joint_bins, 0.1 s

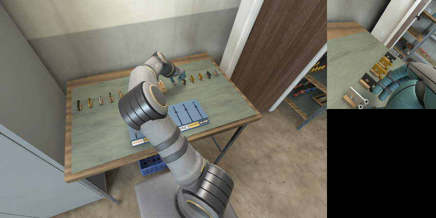R joints 142 -47 124 89 -3 43 89, 569 -125 69, 19 -6 -98, 8 -99 8, 20, tips 13 23 105, 20 56 105, 5 55 105. Torso joints 508. Base. Camera 11 135 623, 58 -20 -79, -32 -95 0

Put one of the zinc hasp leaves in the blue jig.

129 121 124 121 136 132 125 64 128 128 128 128 128 128 128 128 128 128 128 128 128
